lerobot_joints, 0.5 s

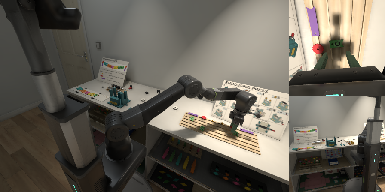R joints 43 71 25 0 84 44, 557 -558 52, 0 1 -100, -100 -5 0, 57. Torso joints 401. Base. Camera -311 -393 654, 75 45 -49, 52 -85 1
{"j1.pos": 43.4, "j2.pos": 71.0, "j3.pos": 25.5, "j4.pos": 0.4, "j5.pos": 83.6, "j6.pos": 43.7, "grip.pos": 52, "t1.pos": 400.8, "forward.pos": 0.0, "left.pos": 0.0, "turn_left.pos": 0.0}

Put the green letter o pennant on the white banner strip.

{"j1.pos": 43.2, "j2.pos": 70.7, "j3.pos": 25.9, "j4.pos": 0.3, "j5.pos": 83.4, "j6.pos": 43.8, "grip.pos": 52, "t1.pos": 400.8, "forward.pos": 0.0, "left.pos": -28.1, "turn_left.pos": 0.1}
